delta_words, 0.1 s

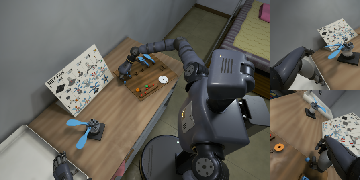R -29 1004 805, -3 100 -2, -72 -3 -69, 13, tips 17 27 107, 17 67 108, 6 44 74, -10 40 66, -21 39 59. L -292 937 182, -10 82 56, 60 50 -62, 96, tips 15 12 123, 21 -106 124, 4 -106 125, -13 -107 122, -28 -104 102. Base. Camera 1088, 4 82 57, 100 -5 0

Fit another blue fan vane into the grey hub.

R right 23 down 18 away 41 cw 4 tipright 1 open 1t500500500i500500500m500500500r500500500l500500499 L right 0
